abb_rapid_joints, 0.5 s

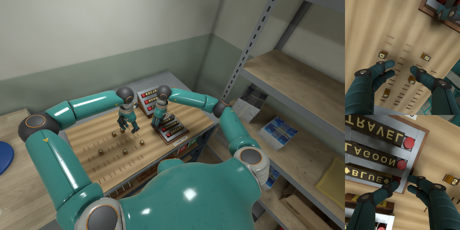R joints 82 41 -58 92 -99 96 118, 484 -81 909, -3 5 -100, -61 79 6, 17, tips 0 -16 143, 12 19 147, -12 18 146. L joints 102 50 -82 99 -83 82 -73, 468 89 952, 0 -1 -100, -80 -60 1, 32, tips 0 25 145, 12 -24 146, -12 -24 147. Torso joints 465. Base. Camera -44 157 1657, 57 -34 -75, -38 -92 14
T_ROB_R: MoveAbsJ [81.6,41.1,-58.2,92.4,-98.8,95.7,117.9], vmax, fine, tool0;
T_ROB_R: g_MoveTo 17.4;
T_ROB_R: Set_thumb [0.0,-16.4,143.3];
T_ROB_R: Set_index [11.5,18.5,147.0];
T_ROB_R: Set_middle [-11.5,17.6,146.2];
T_ROB_L: MoveAbsJ [102.5,49.9,-81.9,99.1,-82.6,81.9,-72.7], vmax, fine, tool0;
T_ROB_L: g_MoveTo 31.7;
T_ROB_L: Set_thumb [0.0,24.7,145.2];
T_ROB_L: Set_index [11.5,-24.2,146.4];
T_ROB_L: Set_middle [-11.5,-23.8,146.6];
Set_torso [464.9];
Set_base [0.0,0.0,0.0];

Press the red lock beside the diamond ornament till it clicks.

T_ROB_R: MoveAbsJ [80.6,40.6,-58.8,91.9,-99.4,94.5,117.3], vmax, fine, tool0;
T_ROB_R: g_MoveTo 23.1;
T_ROB_R: Set_thumb [0.0,-22.8,147.9];
T_ROB_R: Set_index [11.5,18.4,147.1];
T_ROB_R: Set_middle [-11.5,17.0,146.5];
T_ROB_L: MoveAbsJ [102.7,50.0,-81.7,98.8,-82.5,82.1,-73.0], vmax, fine, tool0;
T_ROB_L: g_MoveTo 31.6;
T_ROB_L: Set_thumb [0.0,24.9,144.9];
T_ROB_L: Set_index [11.5,-23.6,146.6];
T_ROB_L: Set_middle [-11.5,-23.5,146.1];
Set_torso [463.8];
